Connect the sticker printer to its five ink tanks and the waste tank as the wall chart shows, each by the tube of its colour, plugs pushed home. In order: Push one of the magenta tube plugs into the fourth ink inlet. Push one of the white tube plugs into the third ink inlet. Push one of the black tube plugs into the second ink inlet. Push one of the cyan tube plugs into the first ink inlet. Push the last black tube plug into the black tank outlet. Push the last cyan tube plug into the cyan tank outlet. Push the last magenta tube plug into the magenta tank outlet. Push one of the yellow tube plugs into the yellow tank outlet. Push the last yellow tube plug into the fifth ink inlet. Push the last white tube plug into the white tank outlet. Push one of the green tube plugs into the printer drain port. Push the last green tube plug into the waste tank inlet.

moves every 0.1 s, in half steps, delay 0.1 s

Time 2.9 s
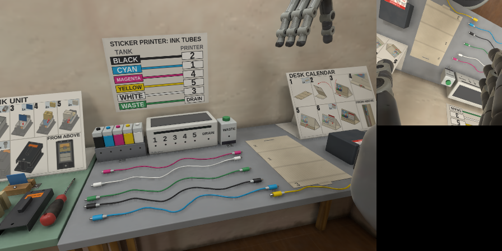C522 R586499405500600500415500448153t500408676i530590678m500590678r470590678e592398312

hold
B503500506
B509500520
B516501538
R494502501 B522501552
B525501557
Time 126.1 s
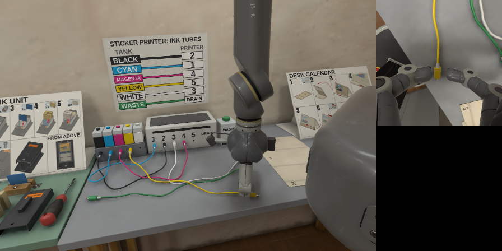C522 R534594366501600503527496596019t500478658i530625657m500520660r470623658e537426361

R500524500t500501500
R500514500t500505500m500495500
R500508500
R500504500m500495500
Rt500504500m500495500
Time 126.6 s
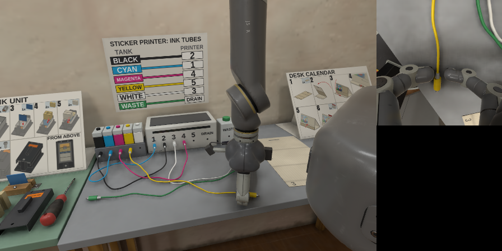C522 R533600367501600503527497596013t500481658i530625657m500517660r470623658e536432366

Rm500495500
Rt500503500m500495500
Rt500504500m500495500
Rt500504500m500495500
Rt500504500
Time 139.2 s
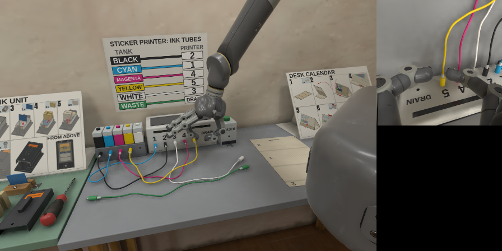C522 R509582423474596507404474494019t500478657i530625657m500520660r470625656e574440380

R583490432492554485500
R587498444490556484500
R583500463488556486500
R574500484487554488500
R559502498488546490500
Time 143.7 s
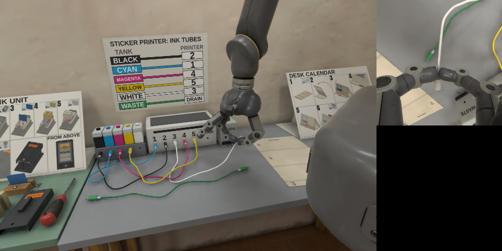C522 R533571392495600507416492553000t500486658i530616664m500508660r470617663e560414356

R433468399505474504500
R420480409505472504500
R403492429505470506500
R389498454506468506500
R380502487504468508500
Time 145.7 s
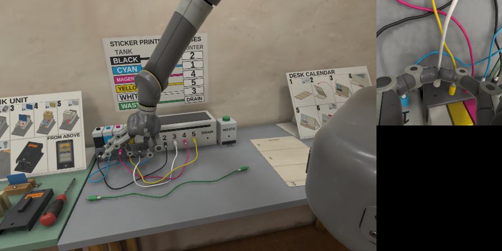C522 R450591412471595506407473477000t500486658i530617663m500508660r470618663e531453377

R501500503r500502499
hold
hold
Rr500502498
hold
R499500502504502501500
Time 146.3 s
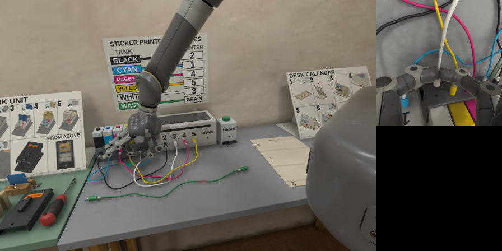C522 R450591412470595507407473476000t500486658i530617663m500508660r470618663e531454378

R498498506508502502500
R498496508510504503500
R497496510510504501500
R499498510510504501500
R498498508510504503500
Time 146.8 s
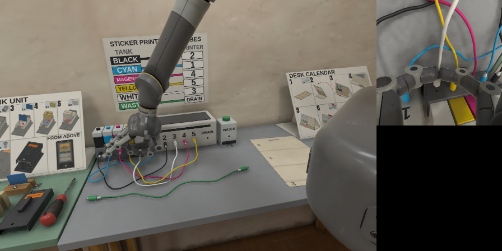C522 R449591415469594514407473477000t500486658i530617663m500508660r470616665e528451375

R498498508510504503500
R499498510
R497500510
R499502510
R498504508
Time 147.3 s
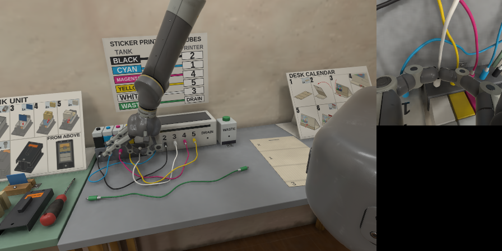C522 R449590417468593520407472478000t500486658i530617663m500508660r470616665e524449371

R498502508
R499500510
R499498510502498501500t500504498i500499501m500493497
R499498510502494501500i500498502m500493496r500503497
R499498510502492501500
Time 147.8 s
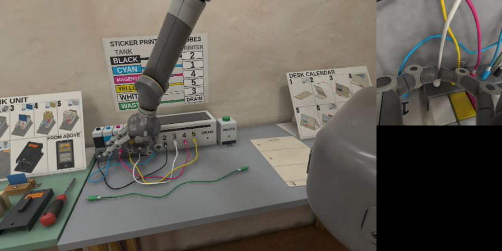C522 R448591418468593520407472476000t500486658i530617664m500508660r470616665e524450372

R498498512504490501500t500505497i500499500m500491495r500502498
R498498514504490501500t500506497i500502499
R498496514504492501500t500507496m500490494r500504497
R497496516
R496496518i500502498m500489494r500503497
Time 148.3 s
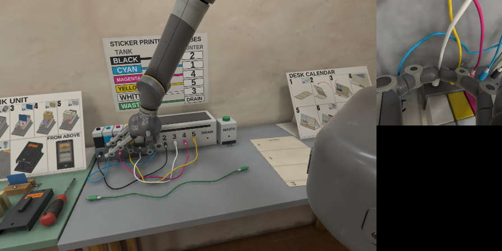C522 R448591419466592519409473469000t500486658i530615665m500508659r470613666e526451374

R496496518t500508495m500488493
R497496516i500499500m500487493r500501499
hold
Rt500509494i500503498m500486492r500503498
hold
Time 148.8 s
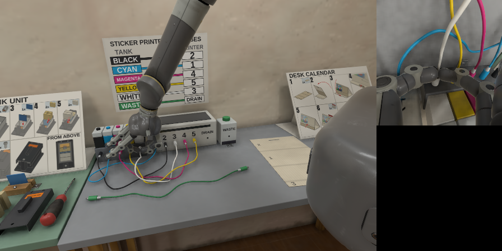C522 R448591420466592519409473469000t500486658i530610669m500508659r470611668e527452375

Rt500510494i500504497m500484491r500502498
Rr500501499
R500498506500500500500t500506495i500503498m500491494r500503497
R503500499t500498498i500508494m500503498r500508493
Rt500492500i500509492m500511500r500511491
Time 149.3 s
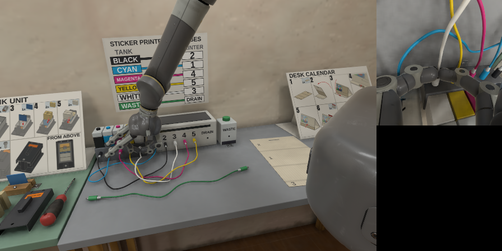C522 R448591420466592519409473469000t500486658i530615665m500508660r470614665e527452375

R503498499t500491501m500512501
Rt500492501i500505496m500510502
Rt500494500i500508493m500504501
hold
Rt500496500i500504496
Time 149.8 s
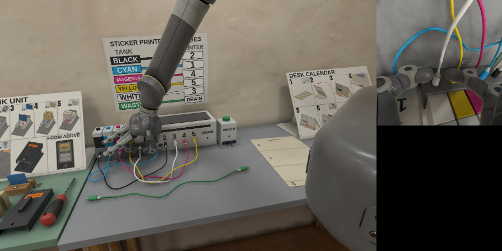C522 R448591420466592519409473469019t500478658i530623659m500520660r470624657e527452375

hold
R502492494500498500500t500498501
R507476485499492497500
R502464473497480495500
R490462465496468492500t500502500
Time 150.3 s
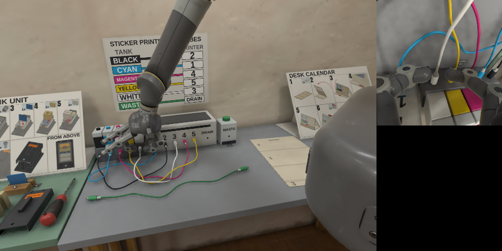C522 R449588418466593517410474465021t500475658i530625657m500520660r470624657e528450374

R474468450495458490500
R459474437494448486500
R453482422495442484500
R451490409497440482500t500501500
R452496401499440483500
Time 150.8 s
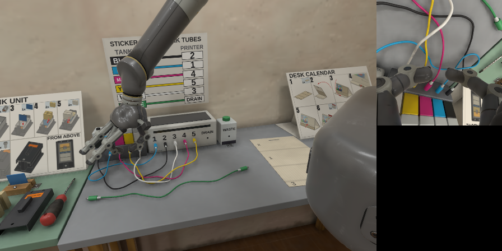C522 R441581400474597500433482428019t500477658i530625657m500520660r470624657e532451377

R450496398501438484500
R454498399504440482500
R458500407505444483500
R465500420504450487500
R472500437506456489500
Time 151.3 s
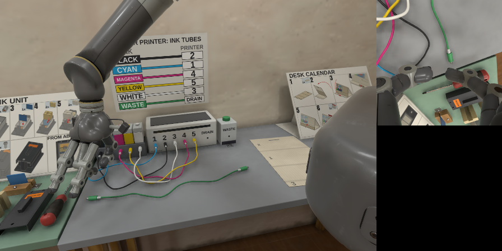C522 R429580373493600493480492402019t500478658i530625657m500520660r470624657e516454369

R482500459507464492500e469508478
R489500475504474493500
R495500488501484496500
hold
hold
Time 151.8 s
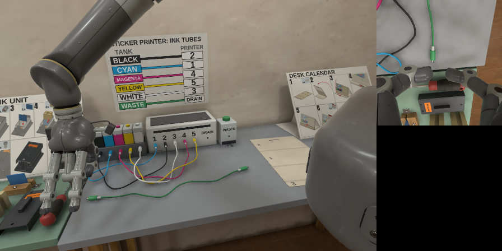C522 R426580365500600496506496400019t500478658i530625657m500520660r470624657e508457363

R506520502500500500500
R512542508
R521556513
R524556516502500501500
R518550510
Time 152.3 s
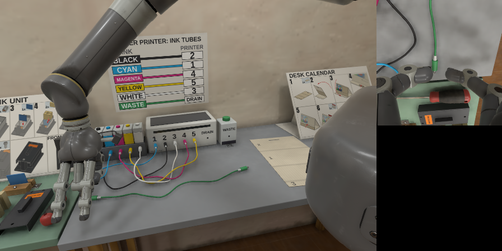C522 R429590367501600496506496400019t500478658i530625657m500520660r470624657e507460365

R509544505
R501534503
R500524500t500504500m500496500
R500512500t500505500m500495500
R500506500m500495500
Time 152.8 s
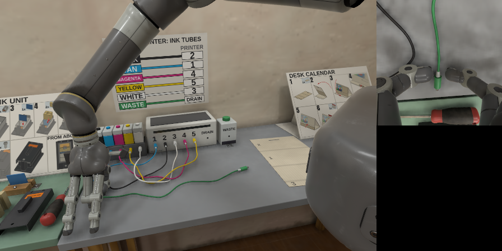C522 R430599368500600497506497400016t500479658i530625657m500518660r470624657e506467366

Rt500504500m500495500
Rt500503500m500495500
Rt500503500m500495500
Rt500504500m500495500
Rt500504500m500495500
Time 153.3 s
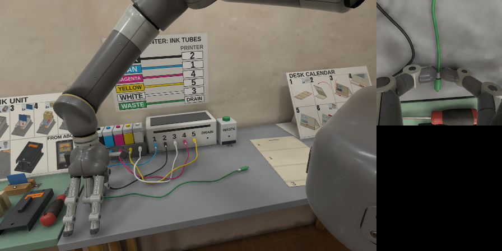C522 R430600368500600497506497400003t500484658i530625657m500511660r470624657e506467366

Rt500505500
R501498498t500503498i500499501m500494497r500499501
R501490498t500503497i500496504m500493496r500496503
R500476500t500503497i500495505r500496504
R502458501500504500500i500494505r500496504
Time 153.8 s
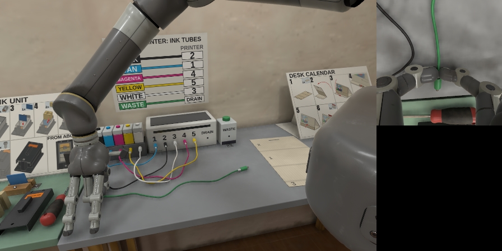C522 R430598368500600497506497400000t500486658i530623658m500509661r470622659e506466366

R507442498498508499500t500504498i500498502r500496503
R523428493496516501500r500499501
R545418489495522503500i500499501e558426510
R576422486493530502500i500499500
R598432487492536504500
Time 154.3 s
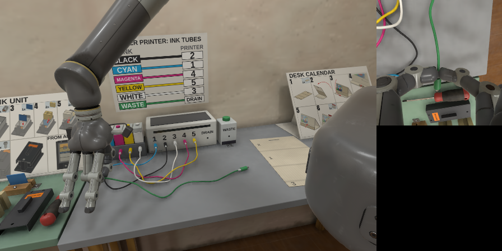C522 R438580366498600495492495400000t500486658i530620662m500509661r470619662e515452367

R614450492492540506500
R621466501492542506500i500498501
R625482515492542506500
R626492527492542506500
R621498541492542506500
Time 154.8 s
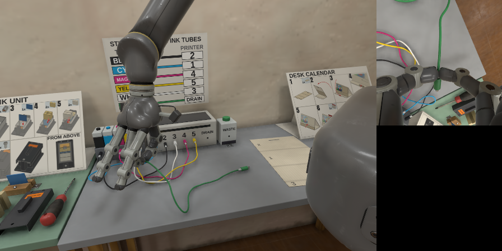C522 R469570367489599491455487411000t500486658i530617663m500509661r470620661e541430366

R617500556494540506500
R608502570496540507500
R599504580495540509500
R587510590496540507500
R578516598498538508500
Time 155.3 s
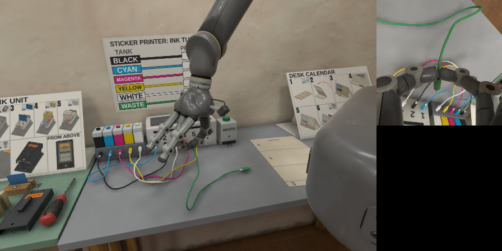C522 R499570385478597493426478436000t500486658i530616663m500508661r470620661e568424367

R566524603499536508500
R559532605500534506500
R549540604500532506500
R538548598502530507500
R527552580503526505500
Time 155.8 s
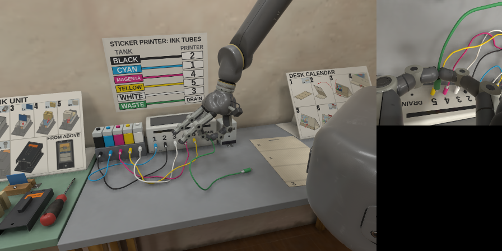C522 R515578414470595500411472464000t500486658i530616663m500508661r470620661e585435375

R515550564503520503500
R505544544503514503500
R500536527503510503500
R498520512
hold
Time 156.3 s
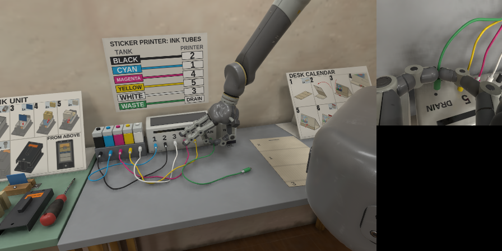C522 R518590428467594506408469478000t500486658i530616663m500508661r470620661e587448382

hold
hold
hold
hold
hold
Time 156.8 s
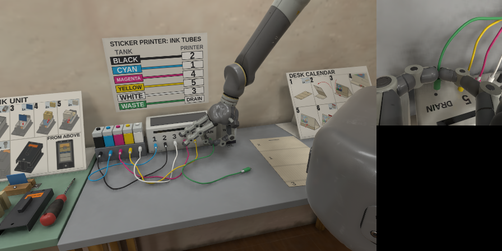C522 R517591428467594506408469477000t500486658i530616663m500508661r470620661e586448383

hold
hold
hold
R501500504496500499500
R499500508492500498500
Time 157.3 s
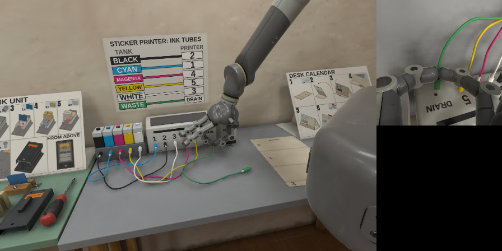C522 R517591428467594506408469477000t500486658i530616663m500508661r470620661e586448383

R498498512490498497500
R498496514489496496500
R498498514488498498500
R498498512490498499500
R499498510494498498500e504518508
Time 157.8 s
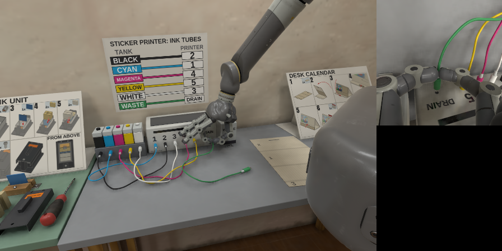C522 R517590431469595496407469479000t500486658i530616663m500508661r470620661e587453385

R496502507e500514506
R498506508
R497506510
R497502510
R497500510
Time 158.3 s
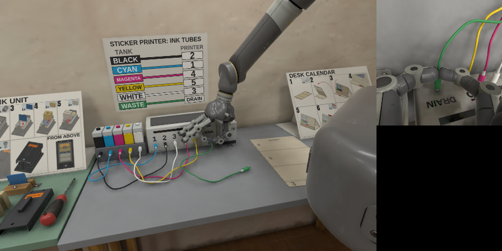C522 R516591433470595494407470479000t500486658i530616663m500508661r470620661e586456386

R497498510504498501500
R497496510508496502500i500499501m500493497
R499496510510494503500t500505497m500493496r500499501
R499496510510494501500i500498502m500492496
R498496512510494501500t500506496i500497502m500491495r500498501
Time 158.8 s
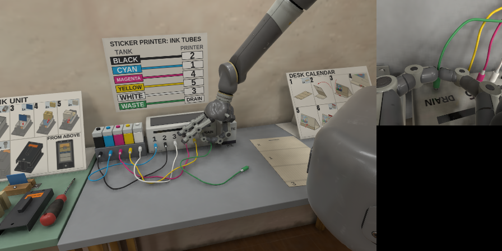C522 R516591434469595497408469474000t500486659i530616664m500508661r470620661e587456386

R496494511510494503500
R498494514t500507496i500497502m500490494r500499501
R496494518t500508495i500498502m500489493r500495504
hold
R496492518i500497502m500488493r500497502
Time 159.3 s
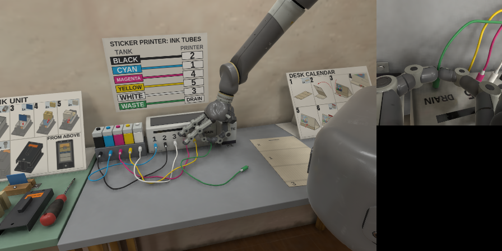C522 R516591435468595500409469470000t500486659i530612667m500508660r470616665e588456386

Rt500509494i500497502m500487492r500499501
Rt500510494i500497502r500498501
Ri500497502m500486491
Rt500510493m500485490r500499500
Rt500509494i500498501m500488492r500499501
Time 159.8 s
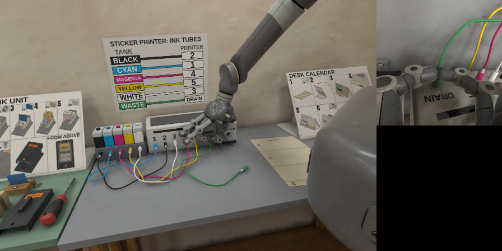C522 R516591436468595500409469471000t500486659i530608670m500508660r470611667e587456386

R498498506t500503498i500501500m500495497r500500501
R500500500500500500500t500499500i500502499m500501500r500500501
R501500498t500498500m500502500
Rt500496500m500504500r500501499
Rt500495500m500505500r500500499
Rt500492500i500507495m500511500r500506495
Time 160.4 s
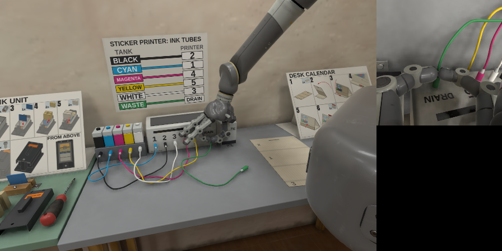C522 R516591436468595500409469471002t500484659i530609669m500509660r470611668e587456386

Rt500495499i500511492m500509500r500509493
Ri500512491r500511492
Ri500509493r500508494
R504490493501504498500i500506495
R512474483501508498500r500502498
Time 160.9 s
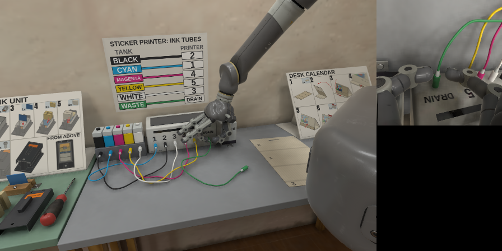C522 R516591436468595500409469471019t500478658i530621660m500520660r470622659e588456386

R518460464499516496500
R525456441499530491500i500501499r500502498
R530464419497542489500r500504497
R540476399495552488500
R552486397492560485500r500502498
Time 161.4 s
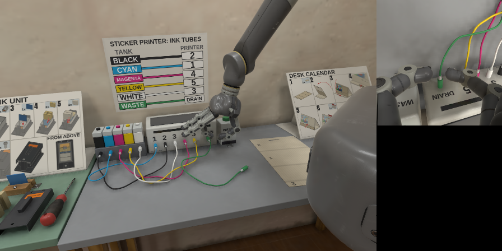C522 R522582423474596506404475492019t500478658i530624658m500520660r470623659e582437377

R556492404490562484500i500502498
R552498422490560486500
R550500442489560488500
R541500463487554489500
R530500478488546490500
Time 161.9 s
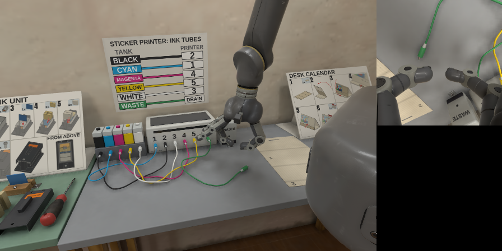C522 R537580400490599509414487549019t500478658i530623659m500520660r470625657e564420363

R520502490490536493500
R510500495493528496500
R504500499495518496500
R502500501
hold
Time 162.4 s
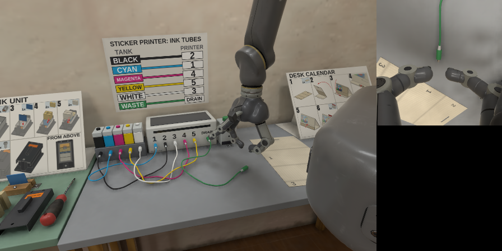C522 R542580396498600503434496575019t500478658i530623659m500520660r470625657e559419361

hold
hold
R493522496500500500500
R486544491500502500500
R480556490
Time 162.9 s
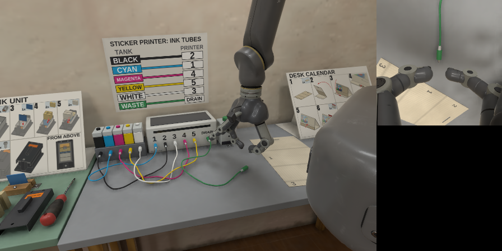C522 R542582396498600503434497575019t500478658i530623659m500520660r470625657e558420362

R476556488502502501500
R484552491
R491544495
R499534497
R501524498t500504500i500502498m500495500
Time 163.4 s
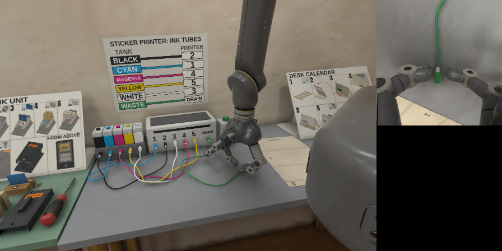C522 R537596394498600503435497576019t500478658i530623659m500520660r470625657e549431370

R500514500t500505500
Rt500505500m500495500
R500502500t500504500m500494500
Rt500503500m500495500
Rt500503500m500494500
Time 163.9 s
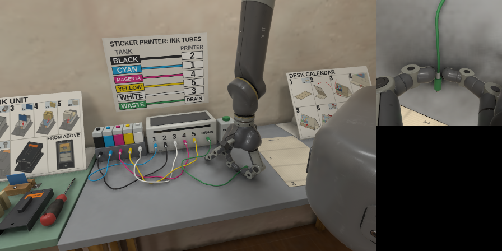C522 R537600394498600503435496576009t500482658i530622659m500514660r470625657e547434373

Rt500504500m500494500
Rt500504500
Rt500500499m500498499
R500498500t500505497i500501499m500490494r500497503
R500490500t500503498i500499501m500493496r500494505
